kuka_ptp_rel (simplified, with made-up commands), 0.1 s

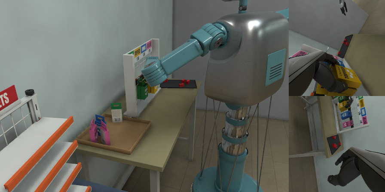R joints 39 101 -81 120 -38 -6 71, 358 -438 152, 44 -28 -85, 59 80 4, 24, tips 15 20 124, 15 74 126, 6 43 74. L joints 29 64 -45 118 61 -34 -25, 454 224 172, 39 -2 -92, -42 88 -20, 56, tips 15 -11 124, 24 -81 125, 7 -82 125. Torso joints 376. Base. Camera -626 1159 703, 72 -57 -40, -63 -78 -4

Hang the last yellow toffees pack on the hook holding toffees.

L: GRIP(57.3)
